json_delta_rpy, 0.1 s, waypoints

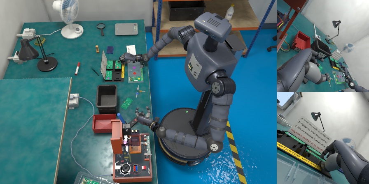R 457 -557 27, 72 -25 -64, 61 -21 76, 3, tips 15 34 124, 16 60 126, 7 44 75, -10 40 66, -21 39 60. L 463 29 181, -26 -95 -14, -96 25 11, 27, tips 15 -17 124, 15 -76 125, 6 -43 74, -10 -41 66, -21 -39 59. Base. Camera 758 838 1542, -19 -56 -81, -95 32 0

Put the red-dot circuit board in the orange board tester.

{"right": {"position": {"x": 3.1, "y": -1.1, "z": -0.2}, "thumb": {"thumb_x": 0.0, "thumb_y": -0.5, "thumb_z": 0.2}, "index": {"index_x": -0.3, "index_y": 1.0, "index_z": -0.6}, "ring": {"ring_x": 0.5, "ring_y": 0.0, "ring_z": -0.3}, "little": {"little_x": 0.4, "little_y": 0.0, "little_z": 0.2}}, "left": {"position": {"x": 0.0, "y": 0.0, "z": 0.5}, "thumb": {"thumb_x": 0.0, "thumb_y": -0.3, "thumb_z": 0.0}, "middle": {"middle_x": 0.2, "middle_y": -0.2, "middle_z": 0.1}, "ring": {"ring_x": 0.0, "ring_y": 0.3, "ring_z": -0.8}, "little": {"little_x": 0.4, "little_y": -0.1, "little_z": -0.2}}}
